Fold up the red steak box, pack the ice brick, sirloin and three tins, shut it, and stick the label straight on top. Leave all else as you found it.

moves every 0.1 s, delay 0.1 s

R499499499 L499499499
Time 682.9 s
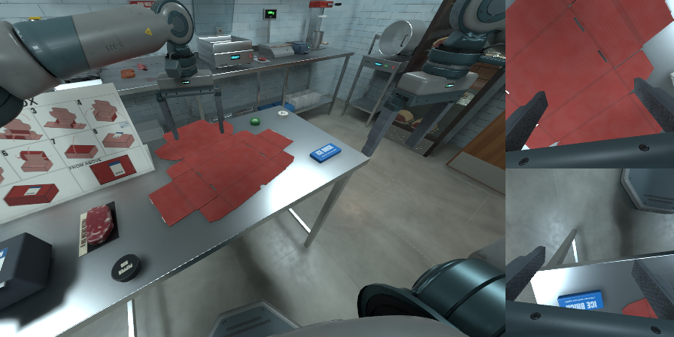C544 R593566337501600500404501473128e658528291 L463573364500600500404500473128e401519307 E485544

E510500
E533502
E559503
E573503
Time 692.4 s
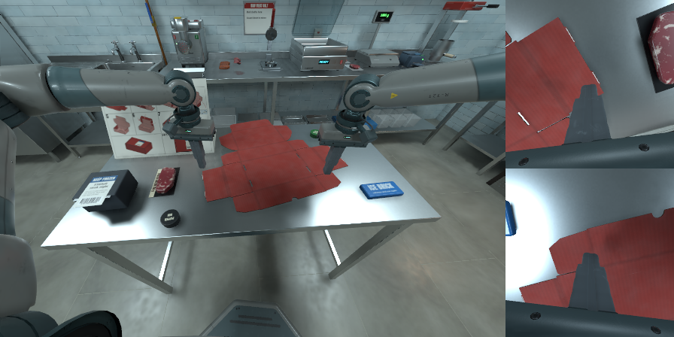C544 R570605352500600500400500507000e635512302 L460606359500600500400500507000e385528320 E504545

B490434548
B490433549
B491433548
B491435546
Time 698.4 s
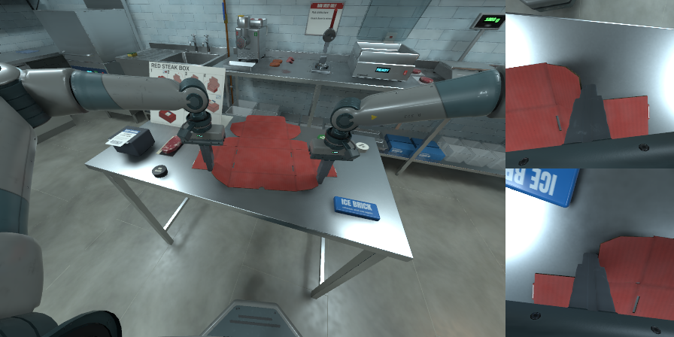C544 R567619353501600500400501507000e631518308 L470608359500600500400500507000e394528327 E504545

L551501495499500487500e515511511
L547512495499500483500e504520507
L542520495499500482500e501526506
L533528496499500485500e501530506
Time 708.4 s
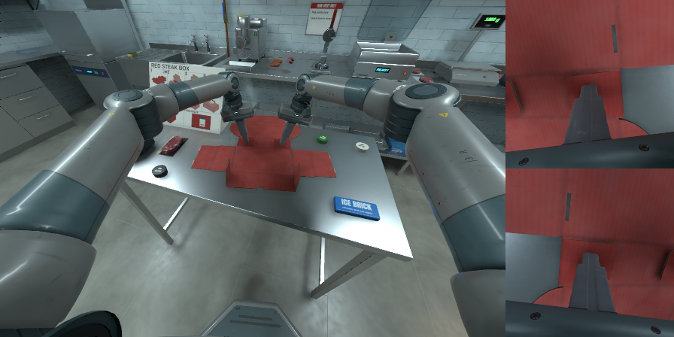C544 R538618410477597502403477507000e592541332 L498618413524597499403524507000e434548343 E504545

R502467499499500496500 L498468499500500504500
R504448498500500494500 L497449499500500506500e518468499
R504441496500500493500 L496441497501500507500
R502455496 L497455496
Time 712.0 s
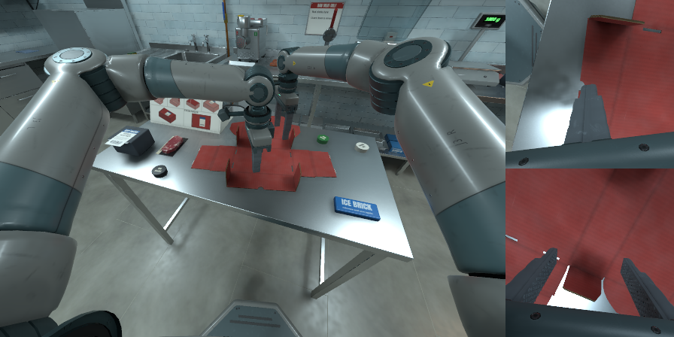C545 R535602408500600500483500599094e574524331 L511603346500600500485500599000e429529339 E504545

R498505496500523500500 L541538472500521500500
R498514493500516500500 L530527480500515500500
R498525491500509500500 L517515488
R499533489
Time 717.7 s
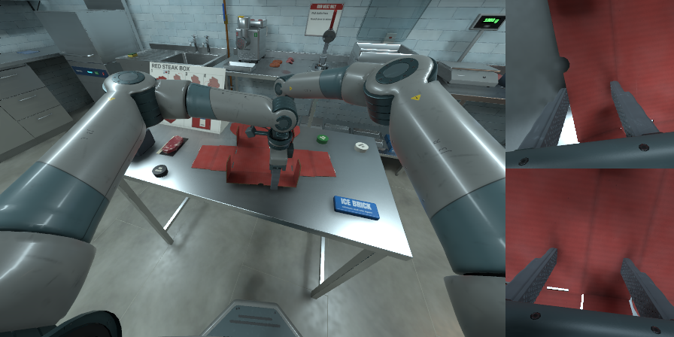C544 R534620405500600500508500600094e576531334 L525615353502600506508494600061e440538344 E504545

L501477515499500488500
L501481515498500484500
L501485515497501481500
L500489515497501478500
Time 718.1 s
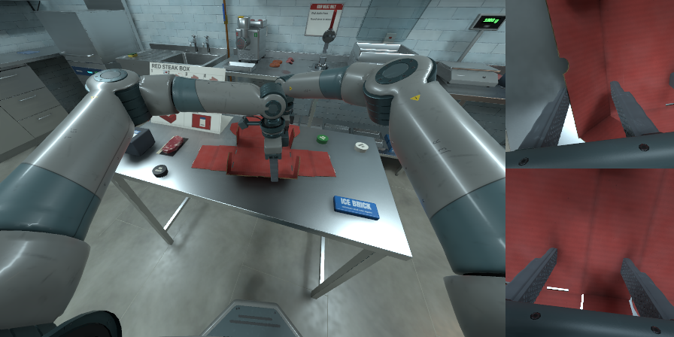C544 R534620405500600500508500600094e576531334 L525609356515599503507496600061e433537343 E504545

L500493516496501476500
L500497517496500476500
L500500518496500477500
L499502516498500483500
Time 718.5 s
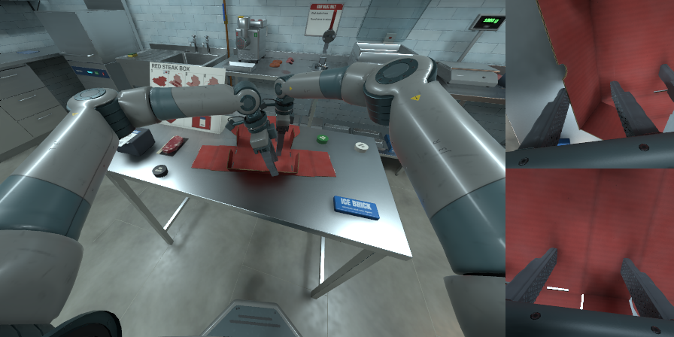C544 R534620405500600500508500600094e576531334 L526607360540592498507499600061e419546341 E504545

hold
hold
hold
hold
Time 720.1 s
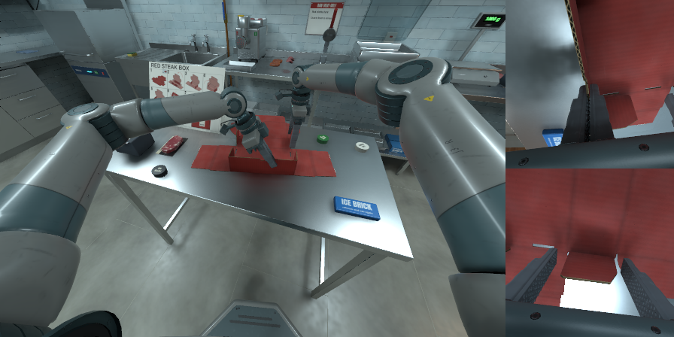C544 R549614410499600500507500600094e582531333 L525608363550586497508500600003e411554337 E504545

R499487479e513480493
R499478476
R498472473
R498473468
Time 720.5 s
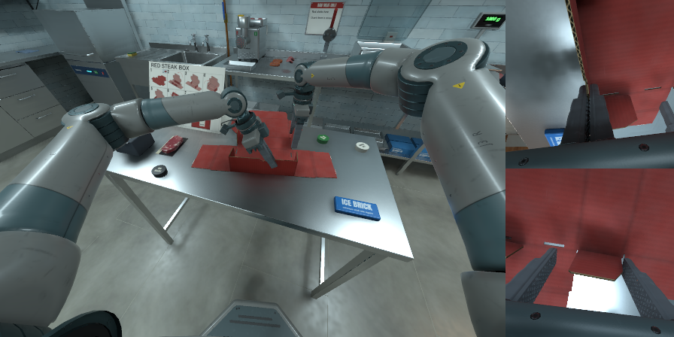C545 R550609405500600502508498600095e588524330 L525608362550586495509501600003e411554337 E504545

R498477464
R497482460
R497488458
R496495456
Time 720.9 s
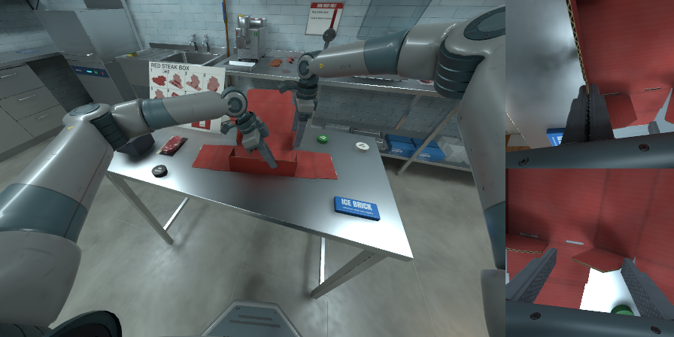C544 R549600394500600503508497600095e597511323 L525608362550586494510501599003e412554338 E504545

R496502456e522496491
R497508458
R498515468494499500500
R499519480492499501500
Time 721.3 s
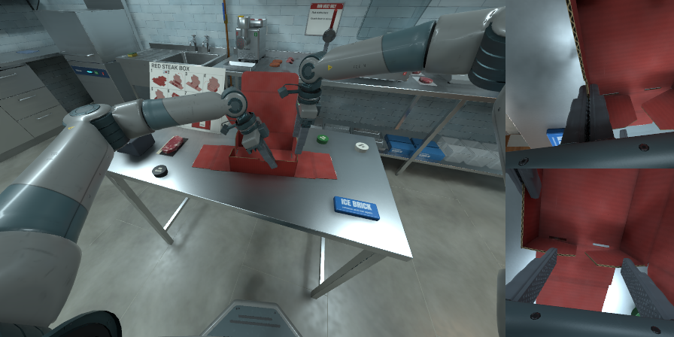C544 R548600383500600503507497600094e602508320 L526608362550586494510501599003e412554338 E504545

R499518490
hold
hold
hold
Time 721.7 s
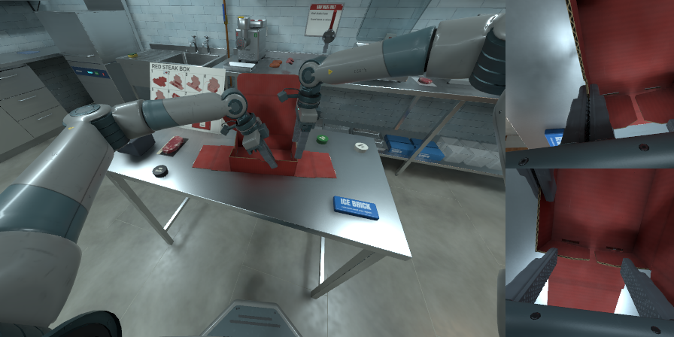C544 R548602380499600500507500600093e604510321 L526608363551586496509499600003e412555339 E504545

L500501501500500500500
hold
hold
hold
L500500501
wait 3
R501514499496500500491 L500500501500500500512
hold
hold
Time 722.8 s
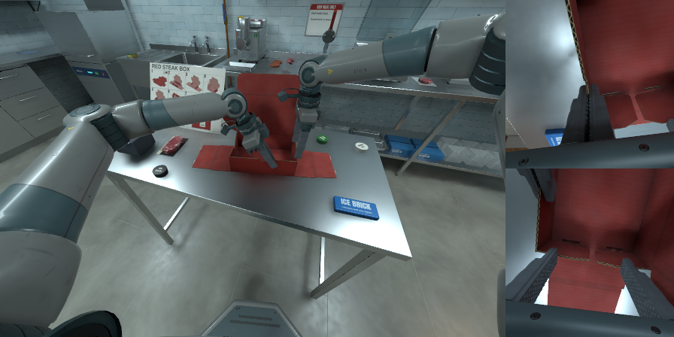C544 R548602380499600499507501600085e604510321 L526608363551586496509499600003e412555339 E504545

hold
hold
hold
hold
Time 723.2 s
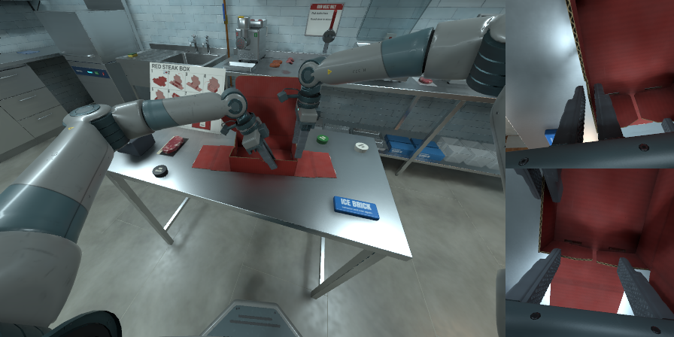C544 R548602380499600497507503600083e604510321 L526608363551586496509499600015e412555339 E504545

L494492501500498503500
L483478503500498506500
L473469506500496509500
L467468507499493511500
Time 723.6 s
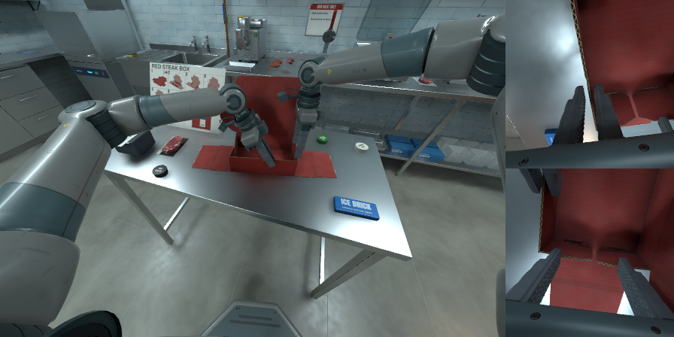C544 R548602380499600497507503600083e604510321 L521603364546589497507499600015e410550338 E504545

L464474510498489513500
L462482512497485514500e494469495
L462488513497482514500
L461493514496481514500
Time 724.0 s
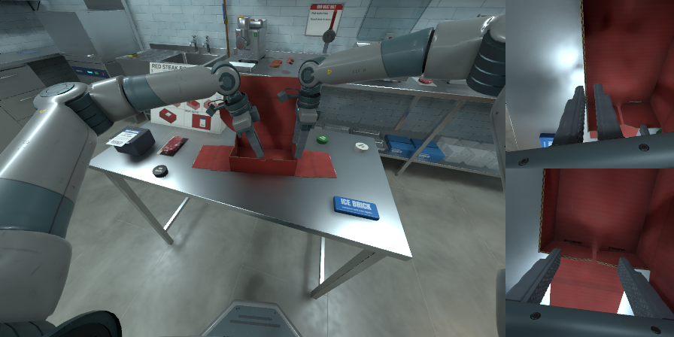C544 R548602380499600497507503600083e604510321 L511596366535594500495502600015e409542337 E504545

L461496515496480515500
L460497516496481515500
L460497516497481515500
R502512501 L460498516497481515500
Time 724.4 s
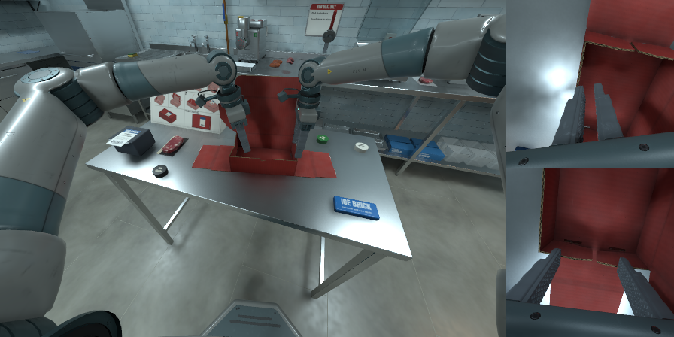C544 R548602380499600497507503600083e604510321 L498595371520598502473504596015e408535336 E504545

L461498516497480514500e503484498
L461500517497480513500
L461501518498479510500
L461505520498478507500
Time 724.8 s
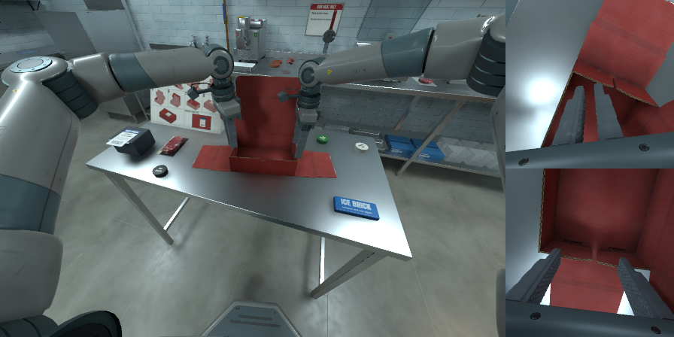C544 R548602380499600497507503600083e604510321 L485594376505600501452501588015e408530335 E504545

L460507522499477503500
L461509523500476501500
L461509524500476500500e484505494
L461510524500475500500e485504494
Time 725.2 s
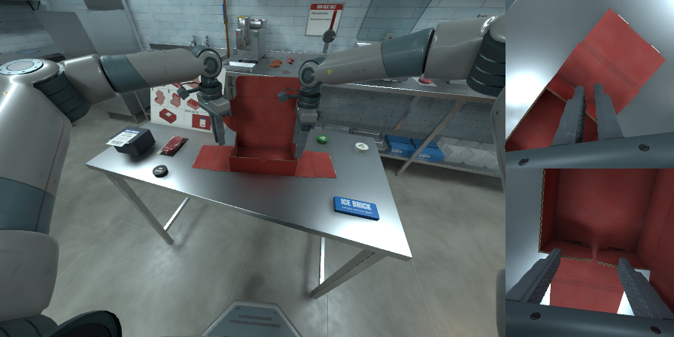C544 R548602380499600497507503600083e604510321 L470597384501600500428500570015e403531333 E504545

L462510524500476500500
L461510524500476501500
L461510524500476501500
L462511524500476501500
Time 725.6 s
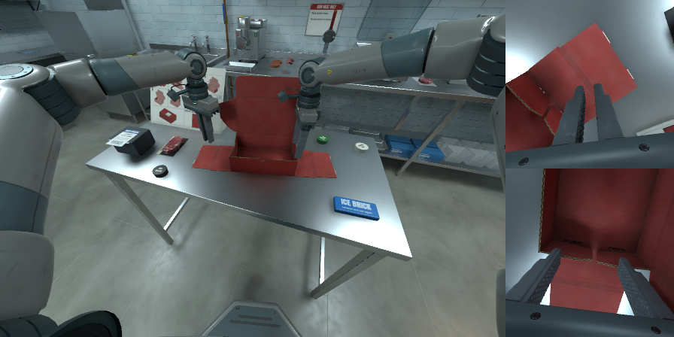C544 R548602380499600497507503600083e604510321 L459600390501600500414501551015e399532331 E504545

L463515523500476500500
L464520523500476500500
L467528522500477500500e496514500
L470537521500478501500
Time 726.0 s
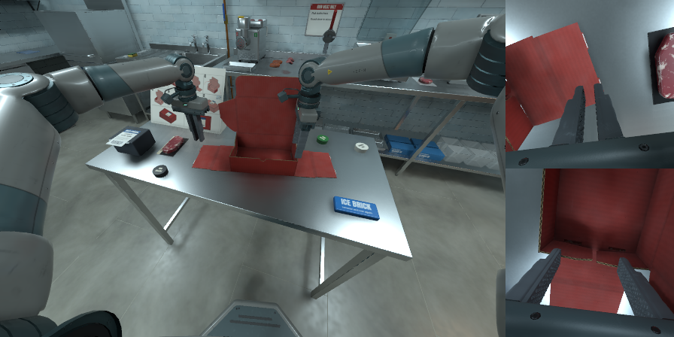C544 R548602380499600497507503600083e604510321 L447605398501600500403501526015e396536330 E504545

L477534516501482501500
L486523510
hold
L499503502
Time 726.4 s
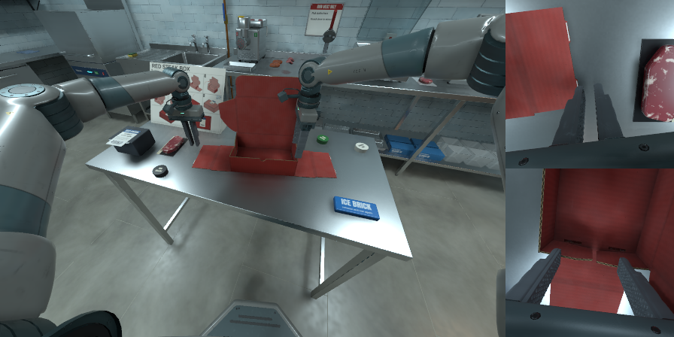C544 R548602379500600497507503600083e604510321 L440614402500600500400500508015e395541330 E504545

hold
L501500500500500500500
L501502501500500500486
L503510503500501500500
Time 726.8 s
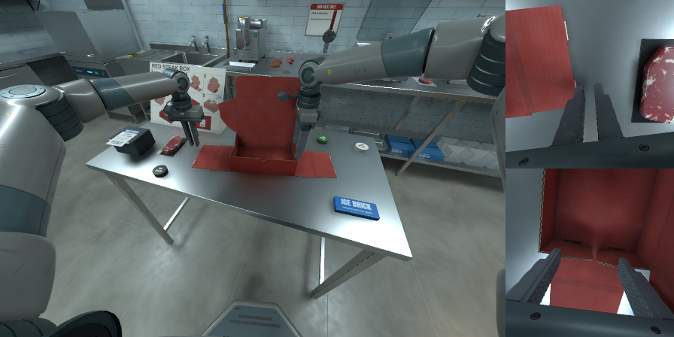C544 R548602380499600497507503600083e604510321 L439615403500600500400500507009e395541330 E504545

L505518505500502500500
L506519504
L506514503
L506507501
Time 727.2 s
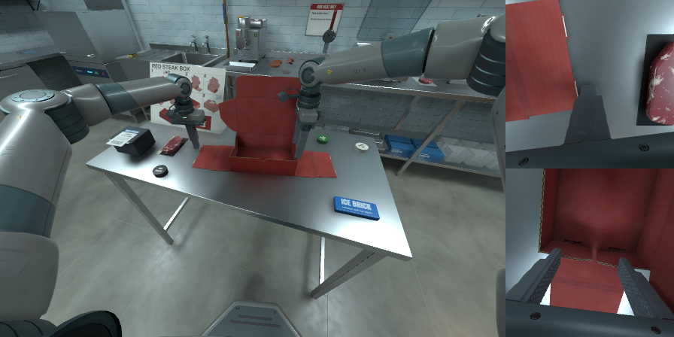C544 R548602380499600497507503600083e604510321 L440620404500600500400500509000e396544331 E504545

L507503500
L509501499
L511501499
L510501499
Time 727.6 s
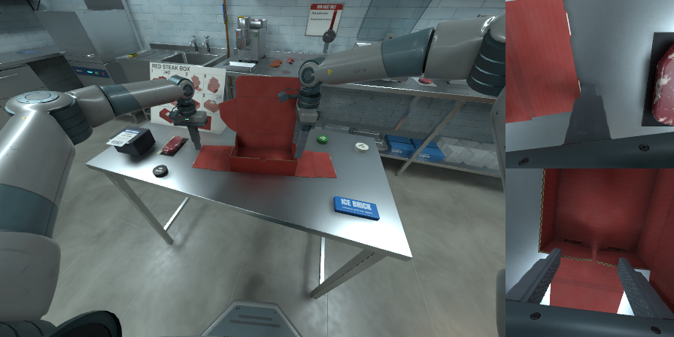C544 R548602380500600497507503600083e604510321 L442621404500600500400500509000e397545332 E504545

L508499499
L508494499
L508487499
L509481499e505489502
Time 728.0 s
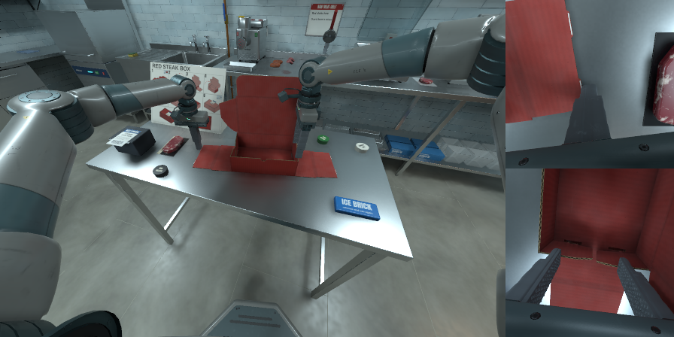C544 R548602380500600497507503600083e604510321 L443619404499600500400499509000e399544332 E504545

L509478499
L512477499
L513478499
L515479498
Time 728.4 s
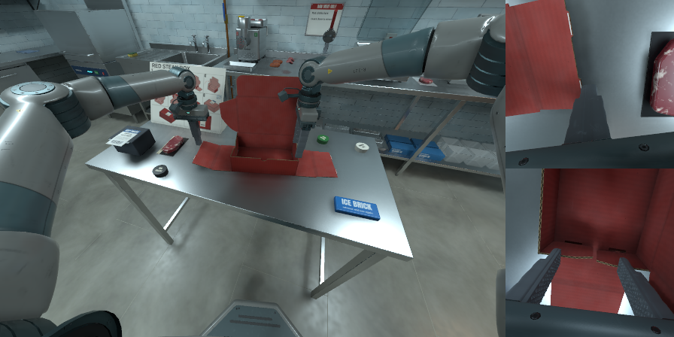C544 R548602380500600497507503600083e604510321 L445612404499600500400499509000e400539332 E504545

L514482499
L506492499
L496503500
L488511501
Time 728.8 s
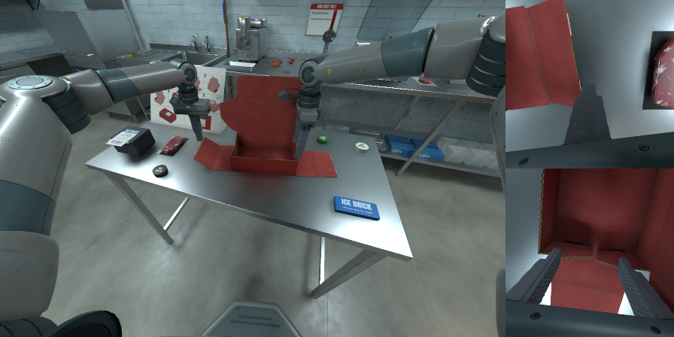C544 R548602380499600497507503600083e604510321 L447608403499600500400499509000e400538332 E504545

L485514501
L488518501
L492521501
L496524501
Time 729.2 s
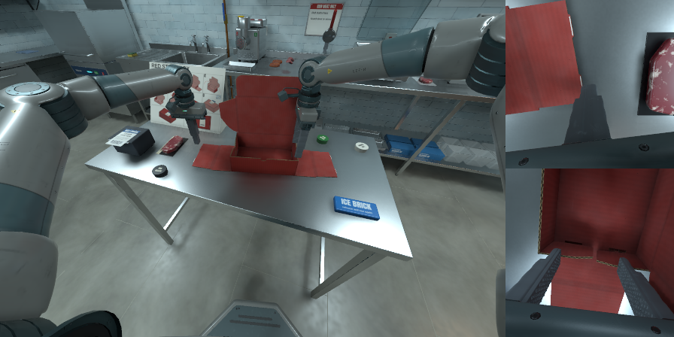C544 R548602380499600497507503600083e604510321 L442613404500600500400500509000e398540331 E504545

L500523500e502510502
L505516499
L510506499500500499500
L510496499499500495500
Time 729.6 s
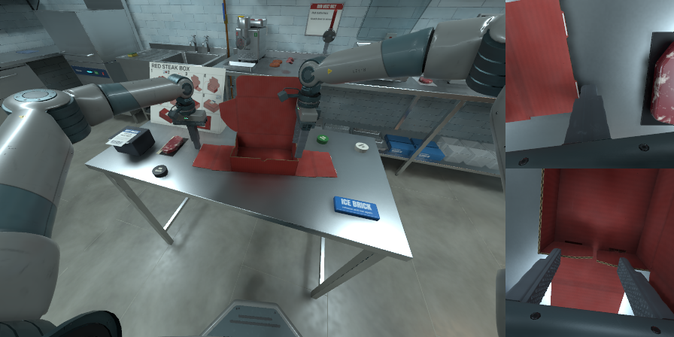C544 R548602380499600497507503600083e604510321 L443620404501600500400501509000e398544332 E504545

L508489499499500490500
L508483499498500483500
L511479499498500479500
L515477499497500476500
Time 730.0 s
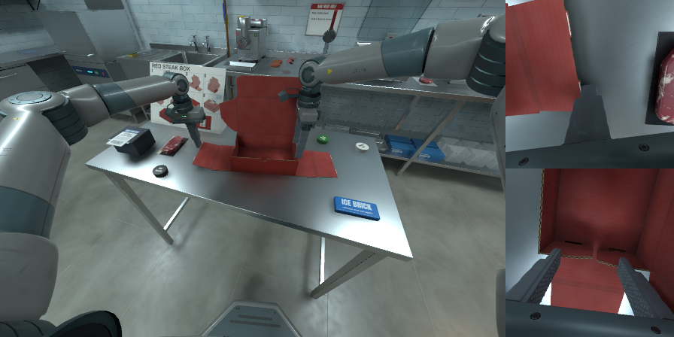C544 R548602380500600497507503600083e604510321 L444617403512599499401512508000e395544330 E504545

L520477498497500475500
L526480498498500476500
L531486497499500478500e493512496
L535496497504498483500
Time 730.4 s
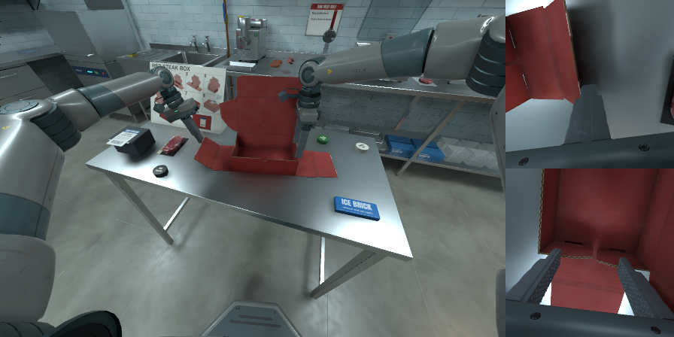C544 R548602380500600497507503600083e604511321 L451609403540592497409540508000e390549328 E504545

L532505497508495489500
L525514497513493495500
L518515498517492500500
L515502498519491501500
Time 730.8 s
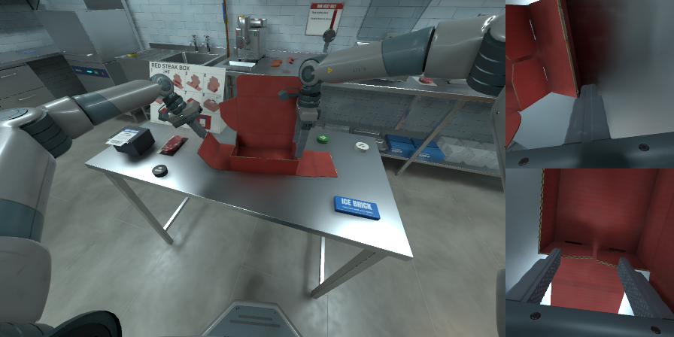C544 R548602380499600497507503600083e604510321 L458611403547588508412547507000e385550324 E504545

L517485497520491501500
L523475495520491498500
L528468496520491496500
L531469495519491493500
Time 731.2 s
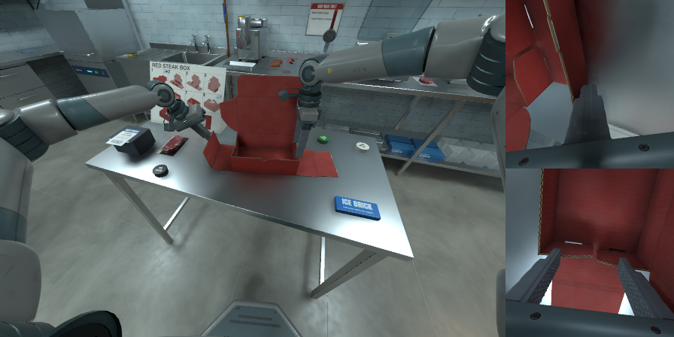C544 R548602380500600497507503600084e604510321 L464606402543583534410544507000e377548317 E504545

L528473496516492493500
L521482496511495494500e495496495
Le499498499
hold
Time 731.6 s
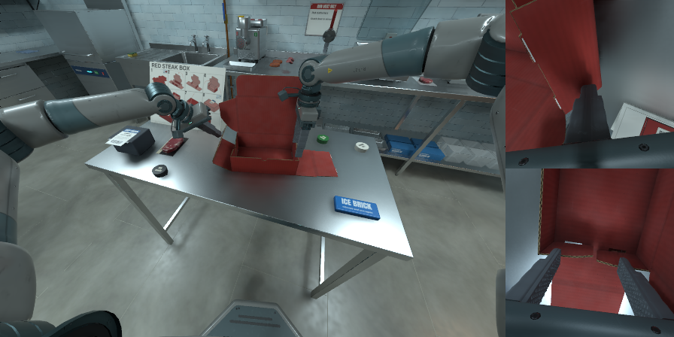C544 R548602380499600497507503600084e604510321 L470599401545575549412548507000e374547315 E504545

hold
hold
L502501499500500500540
L505502497503497498540
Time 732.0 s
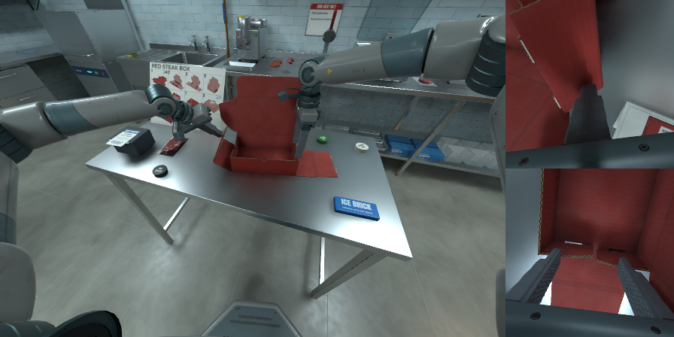C544 R548602380500600497507503600083e604511321 L471599401546574550413549508000e374547315 E504545

L511503494507493496540
L522502492510491494528
L533500493512491493500
L541498494513492494500
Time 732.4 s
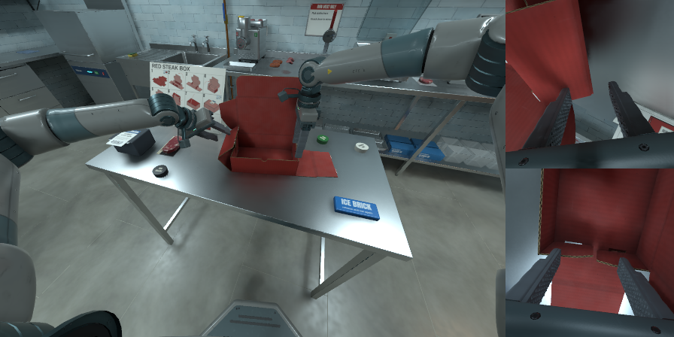C544 R548602380500600497507503600084e604511321 L475600399545567559415552505056e373550314 E504545

L543499495513492496500
L538501496513493502500e531521524
L530503497512493509500e534513526
L521506499510495515500e535501526
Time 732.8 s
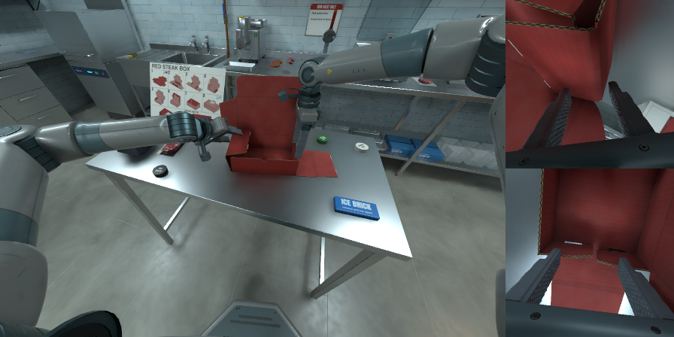C544 R548602380499600497507503600084e604511321 L487599398541557571416554506056e379558320 E504545

L514509500507497520500
R501512499 L509511502504498523500
L506514503503499524500
L504517505502499525500
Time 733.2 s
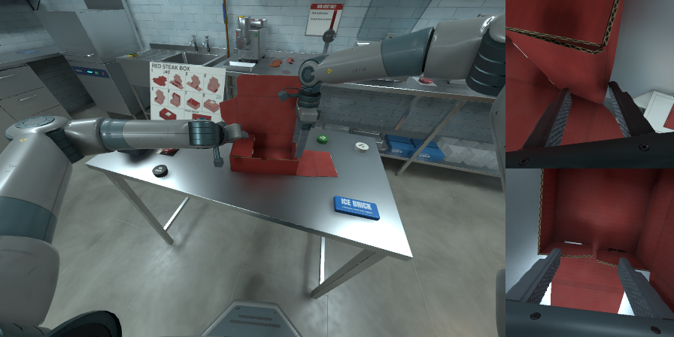C544 R548602380499600497507503600084e604510321 L491601397526558577406534506056e390556328 E504545

L504520506501500524500
L504525507501500523500e537495518
L503529509501500520500e533500515
L502524507500500514500e526500511
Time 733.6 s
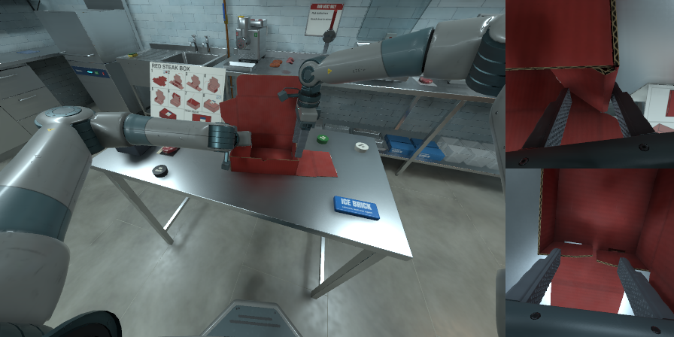C544 R548602380499600497507503600084e604511321 L493607399511561579401509506056e401554334 E504545

L502516505
hold
L501503502
hold
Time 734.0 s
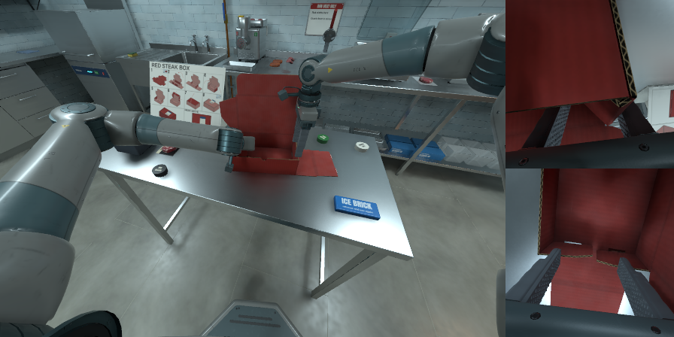C544 R548601380500600497507503600084e604510321 L493611400506562579400500507056e407553337 E504545

hold
L495502502500499500490
L490502502500499500490
L487503502500499500490
L484502502500499501462
